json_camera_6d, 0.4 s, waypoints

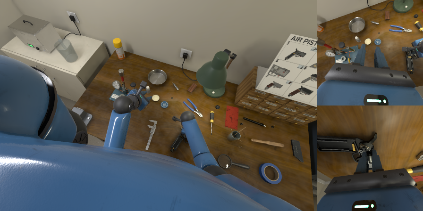R 191 181 958, 18 51 84, 38 -82 42, 16. L -63 -50 774, 33 -22 92, 70 71 -8, 29. Base. Head 22 63. Camera 962, 0 -46 -89
{"right": {"position": [0.191, 0.181, 0.958], "rotation": [-0.909, -0.243, 0.338, 0.378, -0.823, 0.424], "gripper": 0.016}, "left": {"position": [-0.063, -0.050, 0.774], "rotation": [0.637, -0.664, -0.391, 0.696, 0.714, -0.080], "gripper": 0.029}, "base": [0.000, 0.000, 0.000], "head": [0.375, 1.098]}

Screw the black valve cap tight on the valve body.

{"right": {"position": [0.189, 0.180, 0.959], "rotation": [-0.909, -0.243, 0.338, 0.378, -0.823, 0.424], "gripper": 0.000}, "left": {"position": [-0.063, -0.050, 0.774], "rotation": [0.637, -0.664, -0.391, 0.696, 0.714, -0.080], "gripper": 0.029}, "base": [0.000, 0.000, 0.000], "head": [0.374, 1.098]}
